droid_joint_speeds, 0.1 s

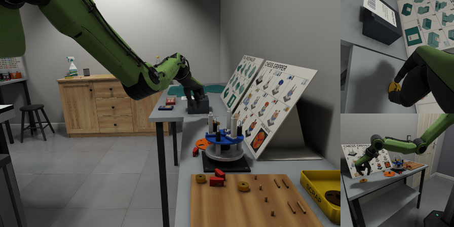R joints 29 26 70 -69 15, 600 -446 87, -11 -21 -97, 90 -45 0, 10, tips 15 29 124, 15 65 126, 6 43 74, -10 40 66. Torso joints 765. Base. Camera -428 -526 352, 94 18 -27, 17 -98 -5

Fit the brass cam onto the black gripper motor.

[0.35, 0.07, -1.04, 0.64, -0.13, 0.90, 0.000, 0.000, 0.000, 0.000, 0.000, 0.000, 0.000, 0.000, 0.000, 0.000, 0.000, 0.000, 0.000, 0.000, 0.000, 0.00]
